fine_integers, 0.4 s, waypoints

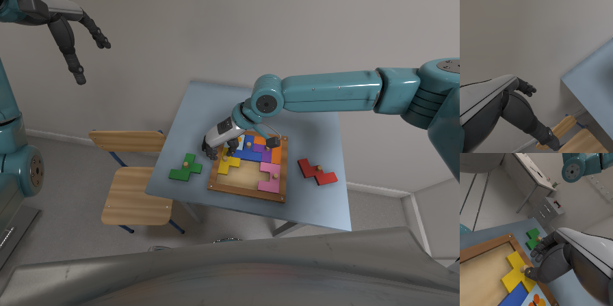R 401 -7 59, 0 0 -100, -5 100 0, 24, tips 15 27 124, 21 66 126, 4 65 126. L 530 248 283, 0 0 -100, -99 17 0, 96, tips 15 12 123, 21 -106 124, 4 -106 125. Camera 135 -6 540, 48 -4 -87, -9 -100 0
40073,-743,5853,832,-31383,26,2403,1459,2661,12450,2136,6628,12557,404,6500,12563,53001,24839,28346,-20250,24011,-35,9600,1518,1198,12310,2119,-10565,12424,411,-10619,12530

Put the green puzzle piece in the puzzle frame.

39573,7831,6289,146,-31390,37,2455,1474,2621,12422,2132,6623,12532,407,6582,12577,53002,24876,28338,-20252,24012,-40,9600,1515,1197,12310,2121,-10565,12424,411,-10618,12530
